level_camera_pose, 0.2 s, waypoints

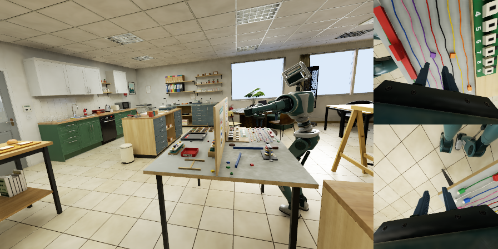R 1060 380 1974, 0 100 0, -59 0 -81, 32. L 778 400 1798, 0 100 0, -68 0 73, 32. Base. Camera 492, -1 19 98, 100 7 0
R765595744500600500441500419032 L695600700500600500432500573032 B500500500

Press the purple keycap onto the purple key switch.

R765595743 L695605698500600500431500572032
